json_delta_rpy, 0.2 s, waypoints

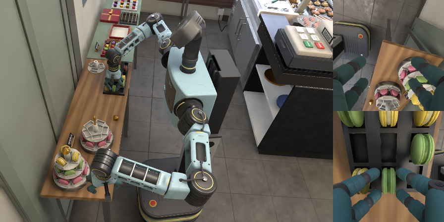R 351 -374 41, 0 0 -100, -98 17 0, 23, tips 19 -20 131, 19 19 130, -19 19 130, -19 -19 130. L 411 373 241, 2 -20 -98, 99 11 0, 63, tips 19 40 131, 19 -40 131, -19 -40 131, -19 40 131. Base. Camera 378 896 1203, -19 -66 -73, -98 16 11

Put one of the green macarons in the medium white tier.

{"right": {"position": {"x": -0.3, "y": 0.4, "z": -9.1}, "rotation": {"roll": 0.0, "pitch": -0.1, "yaw": 0.0}, "grip": 0.22, "thumb": {"thumb_x": 0.0, "thumb_y": 0.0, "thumb_z": 1.0}, "index": {"index_x": 0.0, "index_y": 1.5, "index_z": 1.1}, "middle": {"middle_x": 0.0, "middle_y": 1.7, "middle_z": 1.1}, "ring": {"ring_x": 0.0, "ring_y": -1.5, "ring_z": 1.1}}, "left": {"position": {"x": -0.2, "y": 0.2, "z": 0.0}, "thumb": {"thumb_x": 0.0, "thumb_y": -0.1, "thumb_z": 0.4}, "index": {"index_x": 0.0, "index_y": -0.4, "index_z": 0.0}, "middle": {"middle_x": 0.0, "middle_y": -0.4, "middle_z": 0.0}, "ring": {"ring_x": 0.0, "ring_y": 0.4, "ring_z": 0.1}}, "base": {"forward": 0.0, "left": 0.1, "turn_left": 0.0}}
